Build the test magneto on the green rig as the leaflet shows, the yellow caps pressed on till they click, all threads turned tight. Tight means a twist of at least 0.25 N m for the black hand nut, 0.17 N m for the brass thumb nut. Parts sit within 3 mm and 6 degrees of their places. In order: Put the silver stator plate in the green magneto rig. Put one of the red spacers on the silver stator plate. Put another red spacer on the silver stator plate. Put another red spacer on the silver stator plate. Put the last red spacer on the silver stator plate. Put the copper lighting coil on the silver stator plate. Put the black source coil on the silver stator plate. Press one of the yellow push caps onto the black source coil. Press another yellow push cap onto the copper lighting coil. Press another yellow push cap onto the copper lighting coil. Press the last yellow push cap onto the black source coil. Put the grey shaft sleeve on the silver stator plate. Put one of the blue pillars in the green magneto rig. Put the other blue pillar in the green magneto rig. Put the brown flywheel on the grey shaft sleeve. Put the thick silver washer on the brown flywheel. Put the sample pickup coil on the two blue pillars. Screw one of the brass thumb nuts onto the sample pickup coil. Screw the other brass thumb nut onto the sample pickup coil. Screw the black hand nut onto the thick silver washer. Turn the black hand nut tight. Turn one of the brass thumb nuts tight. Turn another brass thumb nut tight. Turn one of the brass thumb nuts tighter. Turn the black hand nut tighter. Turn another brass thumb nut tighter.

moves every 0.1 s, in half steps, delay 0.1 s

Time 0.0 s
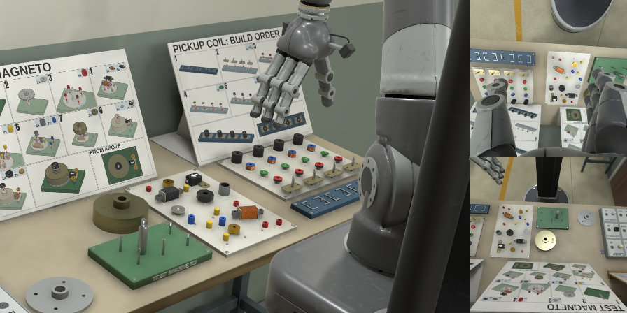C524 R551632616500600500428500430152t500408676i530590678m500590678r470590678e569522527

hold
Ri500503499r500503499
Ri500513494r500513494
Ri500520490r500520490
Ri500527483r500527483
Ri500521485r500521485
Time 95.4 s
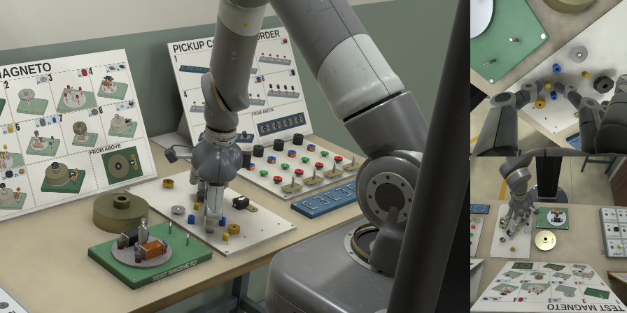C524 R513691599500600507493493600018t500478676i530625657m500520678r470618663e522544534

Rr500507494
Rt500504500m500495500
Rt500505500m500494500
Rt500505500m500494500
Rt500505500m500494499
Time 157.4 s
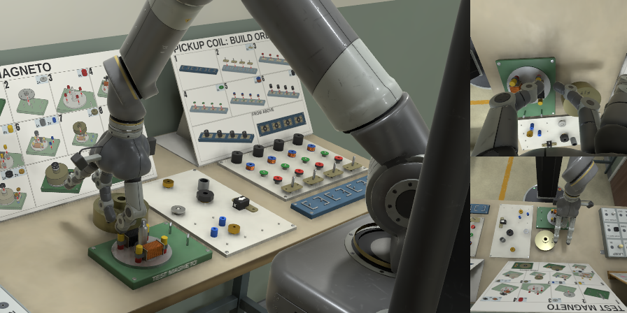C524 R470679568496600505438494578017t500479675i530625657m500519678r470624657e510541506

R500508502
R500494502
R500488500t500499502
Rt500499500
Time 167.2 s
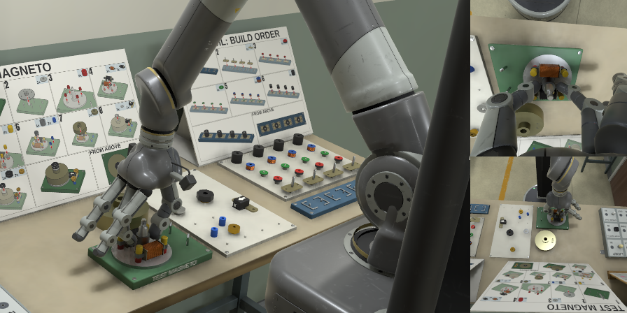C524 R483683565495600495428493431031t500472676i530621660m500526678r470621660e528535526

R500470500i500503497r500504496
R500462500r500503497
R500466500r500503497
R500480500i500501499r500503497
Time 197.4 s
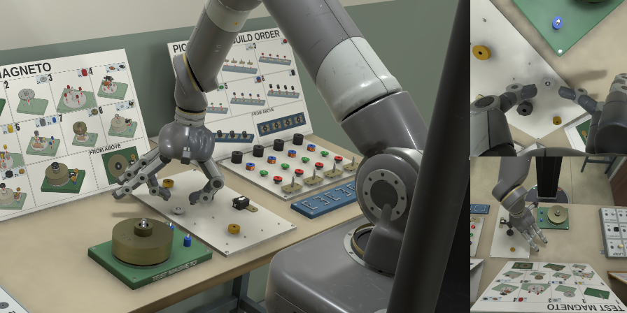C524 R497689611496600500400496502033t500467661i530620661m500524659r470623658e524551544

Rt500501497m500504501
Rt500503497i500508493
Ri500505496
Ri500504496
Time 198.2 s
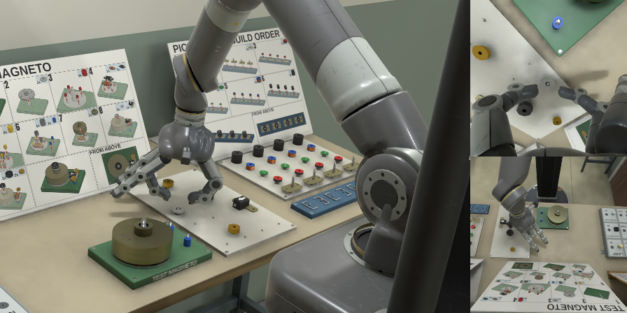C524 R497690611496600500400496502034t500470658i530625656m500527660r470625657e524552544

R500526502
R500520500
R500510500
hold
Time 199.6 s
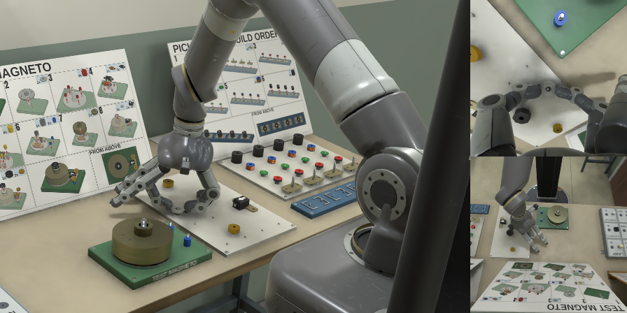C524 R497694611496600500400496501022t500476658i530625657m500521660r470625657e523554546

Ri500495505r500493506
Rt500502499i500494505m500497498r500493506
R500496500i500495504m500497499r500493506
R500488500i500496503r500494505
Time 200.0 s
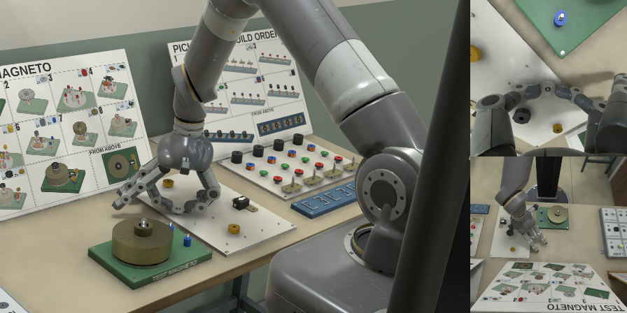C524 R497694611496600500400496501022t500475658i530619662m500521660r470617663e523554546

R500480498i500495504r500496503
R499474496i500495504r500499501
R494468484
R489468462
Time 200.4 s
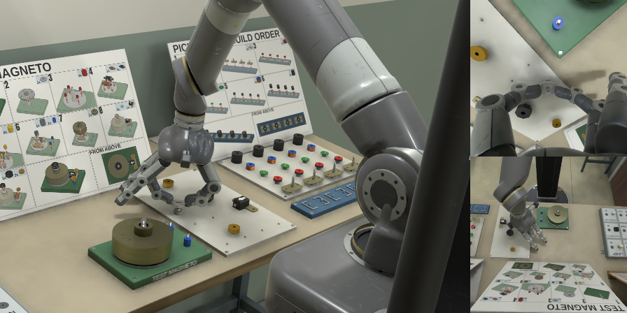C524 R496689609496600500400496501022t500475658i530614666m500521660r470615666e524550543

R480466438r500502498
R476464420
R473464409
R470462404
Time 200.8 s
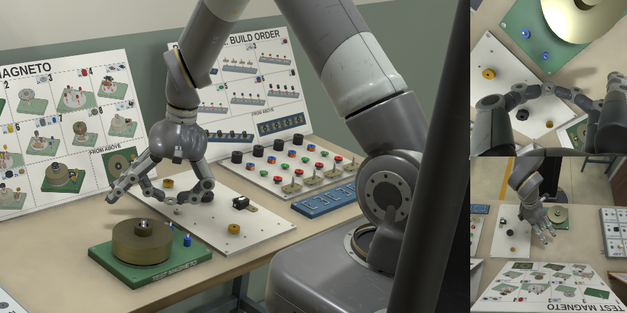C524 R491681593496600500400496501022t500475658i530613667m500521660r470612667e524540531

R470462404e500460426
R470464404e503462427
R472468413
R476474428
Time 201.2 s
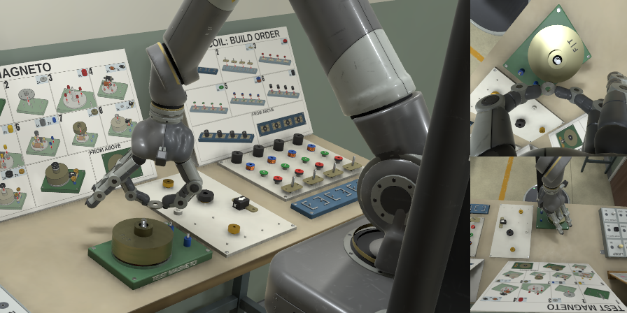C524 R485673572496600501400496501022t500475658i530613667m500521660r470612668e526532516

R486490449498502500500
R491510471
R495516486
hold
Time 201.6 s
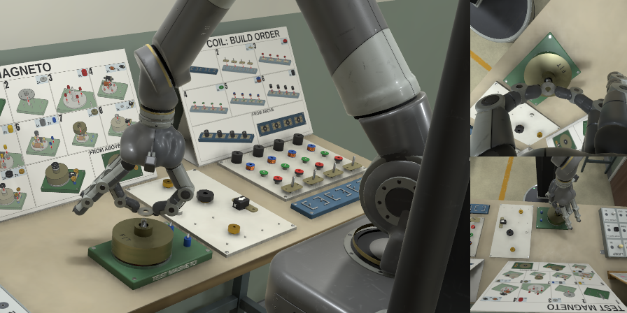C524 R482673564496600500400496502022t500475658i530613667m500521660r470612668e526531512

hold
R500500500
R500508500
R500516500
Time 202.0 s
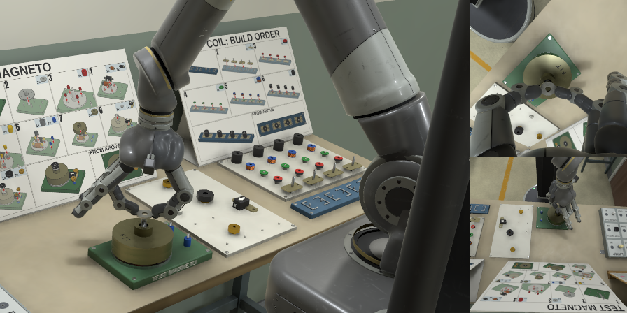C524 R482674564496600500400496502022t500475658i530613667m500521660r470612668e525531513

R500518498
R500514500
R500514500
R500514500
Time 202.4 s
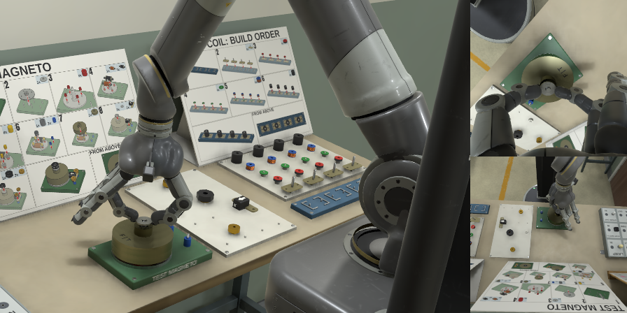C524 R482678564496600500400496502022t500475658i530613667m500521660r470612668e524533514

R500508500
R500502500
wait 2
Rt500501500m500498499r500503498
Rt500501500m500499500r500501500
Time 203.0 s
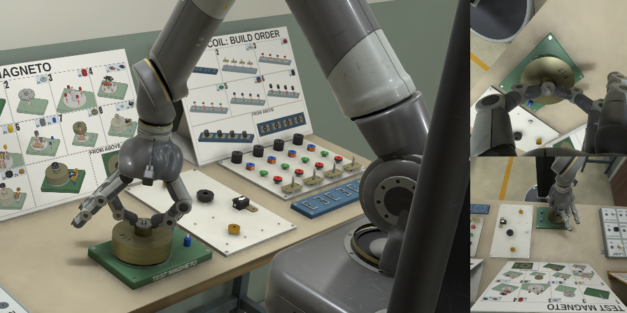C524 R482679564496600500400496502022t500476657i530613667m500521660r470612668e523533514

Rt500498500m500502500
Rt500497500m500503500
Rt500495500m500505500
Rt500495501m500505500
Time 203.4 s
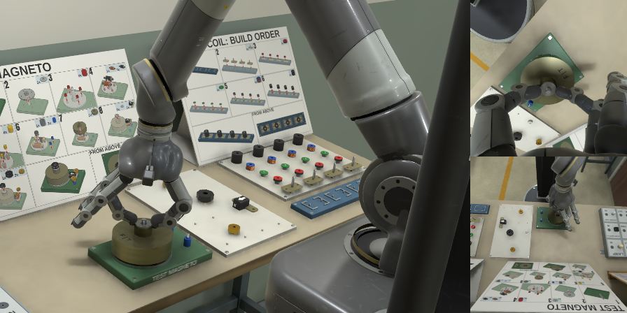C524 R482679564496600500400496502025t500475657i530613667m500523660r470612667e523533514

Rt500495501
Rt500498501i500504497m500502500r500503498
Ri500508494r500508494
Ri500509493r500509493
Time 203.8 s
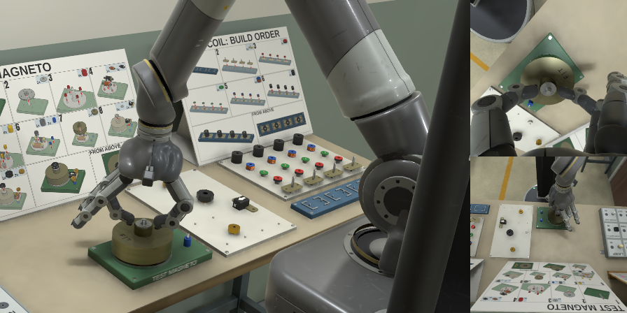C524 R482679564496600500400496502034t500470658i530615665m500527660r470614666e523533514

R502490500i500507494r500508493
R503474503i500504496
R514472518500506500500i500503497r500503497
R535486543500516500500i500504496r500505496
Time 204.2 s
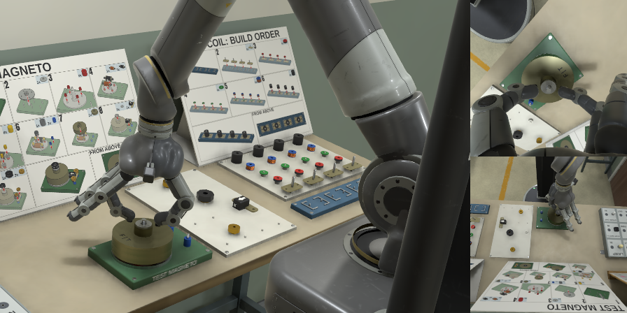C524 R483675565496600500400496503034t500470658i530621660m500527660r470621661e526531514

R553502569500526500500i500503497
R567514586500532500500r500503497
R575518597500536500500e502522552
R578520601500538500500i500503497e501526556
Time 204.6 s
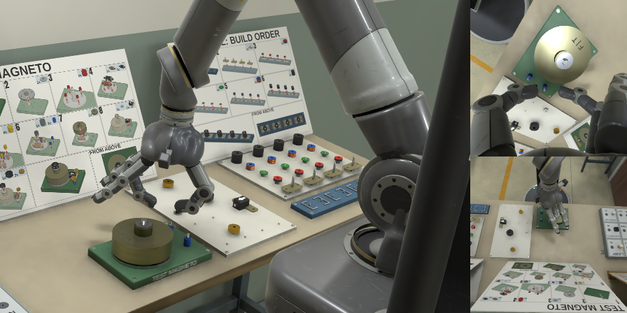C524 R495676581496600501403496524034t500470658i530620661m500527660r470624657e527534523

R580520604502540500500e506528559
R582520604501540502500i500503497e510532562
R582518602501538502500i500503497
R577518599502536500500i500503497
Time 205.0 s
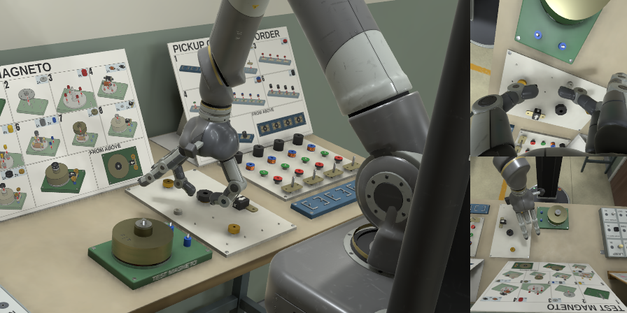C524 R513681604496600502414496552034t500470658i530618663m500527660r470624657e529542537

R569518589502532500500i500503497
R557516571502528500500i500504496
R541518551502520500500
R522526528502510500500i500506495
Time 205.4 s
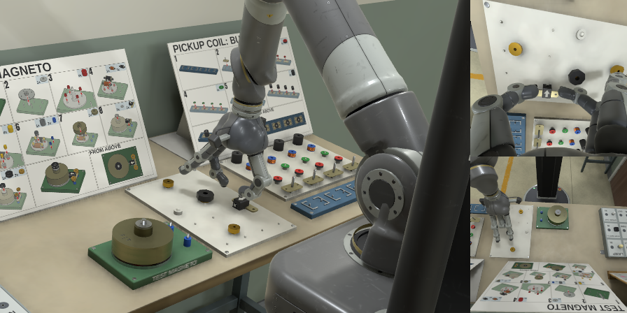C524 R527685622496600503429495570034t500470658i530615665m500527660r470624657e531549548

R510524511502504500500
hold
R500500500i500505496
Ri500505496
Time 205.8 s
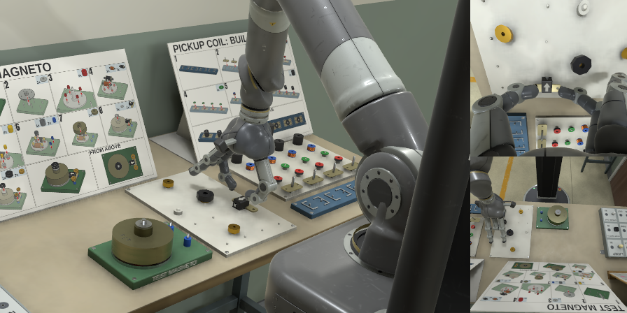C524 R529688624496600504431495572034t500470658i530618663m500527660r470624657e531551550

Ri500505496
Rt500502499i500504497m500498499r500499501
Ri500499500m500497499r500494505
R500510500t500501500i500501499m500499500r500500501
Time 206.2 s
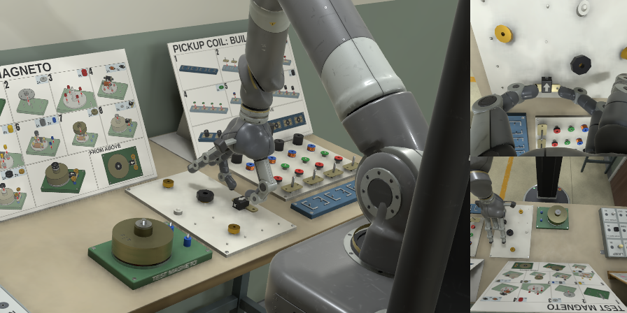C524 R529688624496600504431495572032t500471658i530623658m500526659r470624658e531551550

R500526500t500502500i500499500m500498500r500497503
R500534500500498498500t500500501i500503497m500501501r500504497
R502532500i500505496
R502520499i500509492r500502498
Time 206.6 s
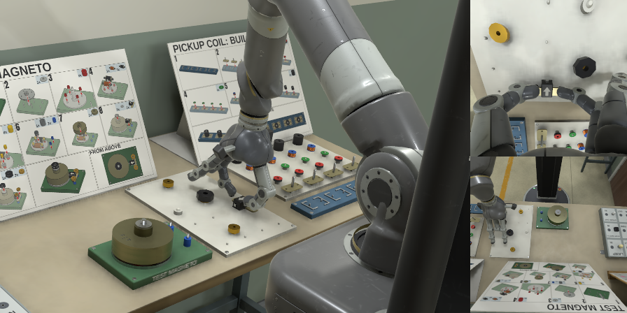C524 R529694624497600504430495571030t500472658i530618663m500525660r470624658e530555552

R502508499i500505496
Ri500504497r500501499
Ri500501499r500503497
Rr500503497
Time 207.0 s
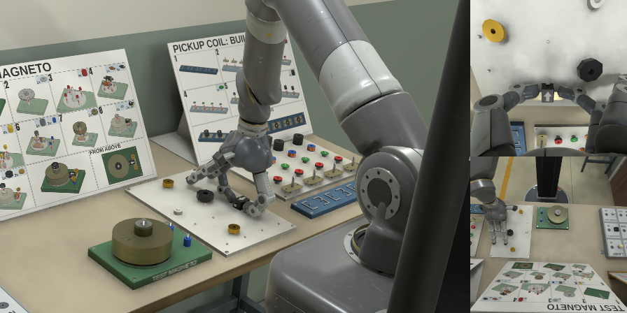C524 R529696624497600504430495571031t500472658i530624658m500526660r470623659e530555553

Rt500505500m500495500r500502498
hold
Rt500505500m500495500
Rt500503500m500495500
Rt500503500m500495500
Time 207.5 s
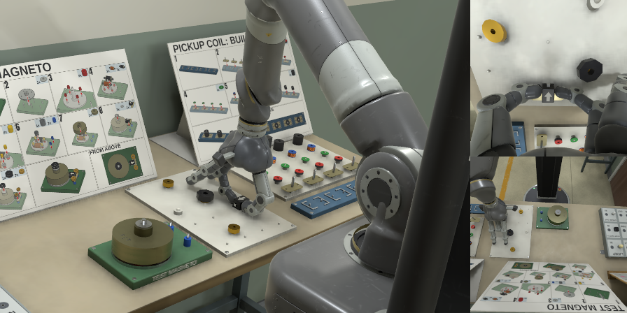C524 R529696624497600504430495571020t500477658i530623659m500520660r470622660e531555553

Rt500498500m500499500
Rt500500498i500500499m500498498r500501499
Ri500497502r500499501
Rt500503499i500497503m500497499r500498502
Ri500499501r500498502
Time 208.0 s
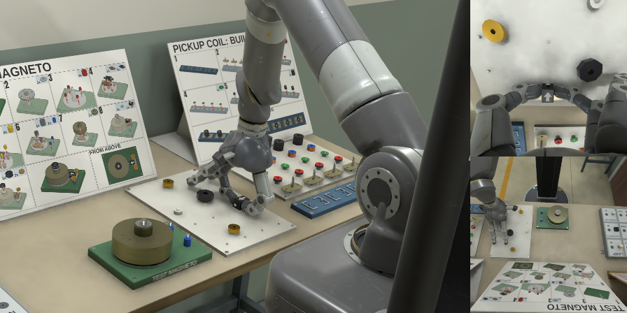C524 R529696624497600504430495571019t500476657i530618663m500519660r470620661e530555553

R500496500t500502500r500497502
R500488500i500499501m500497499
R497480497
R492472490
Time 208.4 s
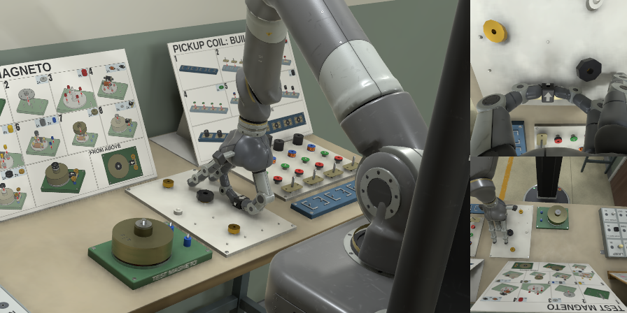C524 R529694624497600504430495571019t500477658i530618663m500519660r470613667e531554552

R480474472
R466480453e479472460
R453488433500502500500e471472450
R443488420e473470444
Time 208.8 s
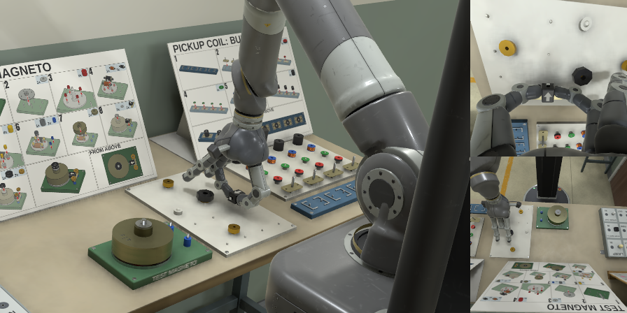C524 R523689617497600504430495572019t500477658i530617664m500519660r470612668e527548543

R439488413500502500500e474470438
R437488413e474472436
R439490413498502500500
R438488415498502500500
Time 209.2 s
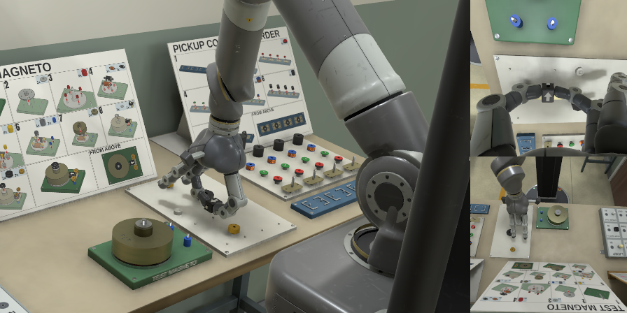C524 R510687598496600505432494573019t500477658i530617664m500519660r470612668e522541529

R445490423
R453490433500502500500
R463494448
R474496465
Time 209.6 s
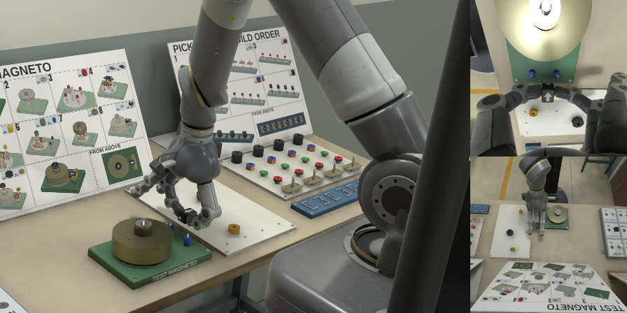C524 R499684581496600505433494574019t500477658i530617664m500519660r470612668e519538518

R485498478498500500500
hold
hold
hold
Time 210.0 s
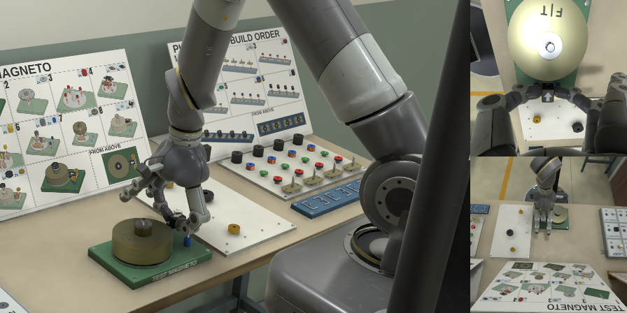C524 R496684577497600505433495574019t500477658i530617664m500519660r470612668e518537516

R499504498501498496500
R495508495504498491500
R495514495
R498518500
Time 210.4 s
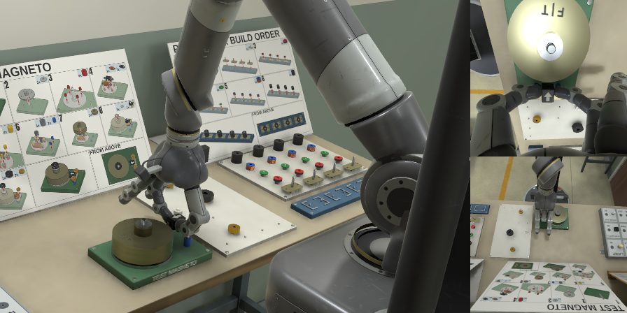C524 R495685577501600506432496573019t500477658i530617664m500519660r470612668e515539514

R501518502
R502516500
R500510498
hold
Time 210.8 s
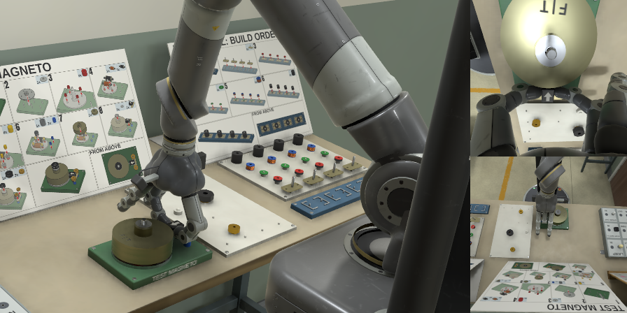C524 R495689577501600506432496573019t500477658i530617664m500519660r470612668e514541516

hold
R500500500
R500500500500500498500r500504497
R500500500t500501500m500499500r500501499
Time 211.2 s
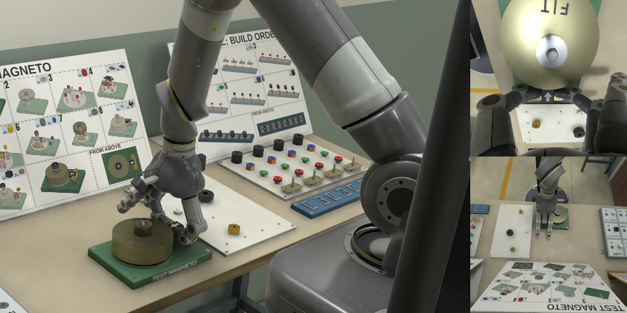C524 R495689577501600506432496573019t500477658i530617664m500519660r470612668e513541516

Rt500499500m500501500r500501500
Rt500498500m500502500
Rt500496500m500504500
Rt500495500m500505500r500499501
